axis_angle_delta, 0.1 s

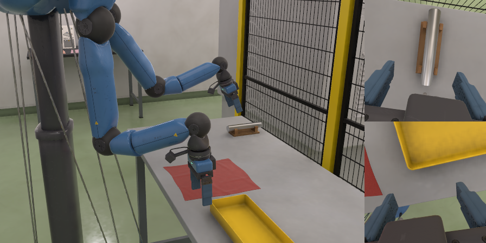R 377 -359 84, 6 1 -100, 18 -98 0, 94. L 647 364 138, 36 7 -93, 17 -99 -1, 94. Base. Camera 208 -1441 687, 10 94 -32, 99 -10 -1

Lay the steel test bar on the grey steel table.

right position: -1.5 3.1 0.8; rotation: 0.08 -0.26 0.96 5.2
left position: -0.6 -1.5 -2.6; rotation: 0.14 -0.93 0.35 7.2
base: 0.0 0.0 0.0
